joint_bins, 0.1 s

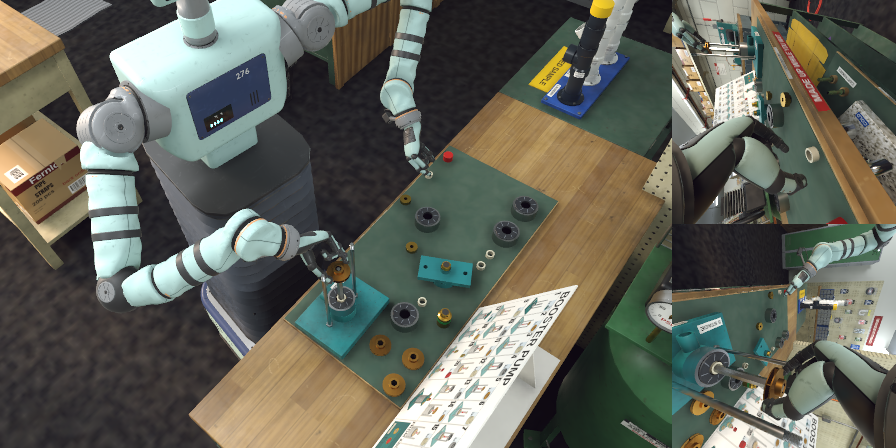R joints 40 38 -32 119 79 -74 -35, 466 -46 198, 66 15 -73, -23 97 0, 25, tips 12 14 104, 12 65 105, 5 38 53. L joints 17 99 -74 132 -36 -42 80, 314 378 51, 55 38 -75, -57 82 -1, 22, tips 13 -14 105, 13 -62 106, 5 -36 62. Torso joints 300. Base. Camera 949 -385 1144, -48 35 -80, 64 76 -5

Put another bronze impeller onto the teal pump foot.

121 124 127 124 123 132 120 32 128 128 128 128 128 128 128 128 128 128 128 128 128 128 128 128 43 128 125 128 128 128 128 128 128 128 128 128 128 128
